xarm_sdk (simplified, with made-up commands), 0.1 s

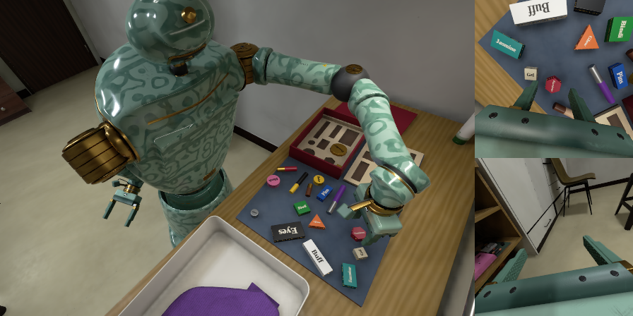R -132 -323 497, 36 -89 -28, -93 -36 -4, 110. L 638 96 787, -2 0 -100, -70 71 1, 60. Base. Camera 620 -271 1367, -50 45 -74, 74 67 -9
right.set_servo_cartesian([-131.8, -323.5, 496.9, -172.0, -73.5, -76.5])
right.set_gripper_position(850)
left.set_servo_cartesian([637.7, 95.5, 786.6, 179.4, -0.7, -135.4])
left.set_gripper_position(460)
base.move(0.0, 0.0, 0.0)

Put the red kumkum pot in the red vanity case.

right.set_servo_cartesian([-131.9, -323.4, 496.9, -172.0, -73.5, -76.5])
left.set_servo_cartesian([639.1, 95.9, 783.1, 179.8, -0.4, -135.5])
base.move(-0.1, 0.1, 0.0)
